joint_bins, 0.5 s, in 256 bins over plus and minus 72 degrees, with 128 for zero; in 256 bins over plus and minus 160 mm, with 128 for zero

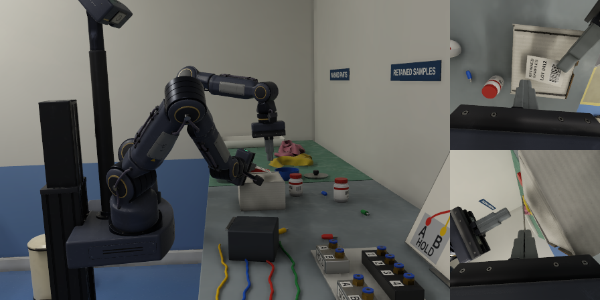R joints 39 35 45 132 117 32 -75, 447 -27 138, 54 82 -17, -37 5 -93, 0. L joints -20 43 17 70 -30 80 -56, 519 8 159, 4 0 -100, -99 14 -4, 0. Torso joints 465. Base. Camera 142 -1490 429, 14 98 -15, 99 -15 -4

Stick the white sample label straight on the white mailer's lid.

126 135 121 128 130 132 118 0 126 131 127 141 126 114 136 2 128 128 128 128
